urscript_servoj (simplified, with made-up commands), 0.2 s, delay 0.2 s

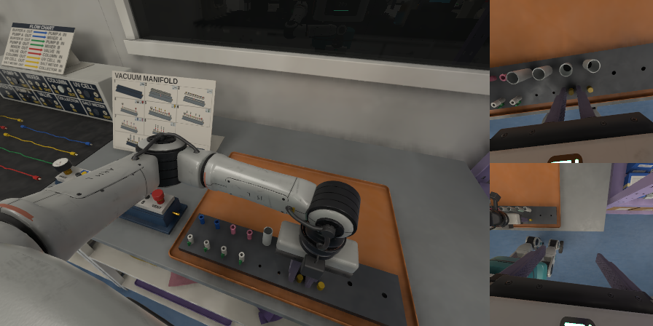R joints 4 133 27 109 -39 99 -148, 307 -316 405, 0 0 -100, 0 -100 0, 128. L joints 70 16 -86 107 -109 95 98, 354 6 35, 0 0 -100, 13 -99 0, 24. Torso joints 358. Base. Head 27 42. Camera 145 38 534, 66 34 -67, 45 -89 0
right: servoj([0.0762, 2.3215, 0.4659, 1.8970, -0.6748, 1.7274, -2.5805])
right: rq_move(0)
left: servoj([1.2135, 0.2721, -1.4959, 1.8718, -1.9105, 1.6509, 1.7073])
left: rq_move(206)
set_torso([0.358])
set_base([0.000, 0.000, 0.0000])
set_head([0.4696, 0.7333])

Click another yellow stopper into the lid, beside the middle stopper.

left: rq_move(254)
set_base([0.000, 0.000, -0.0002])
set_head([0.4720, 0.7333])
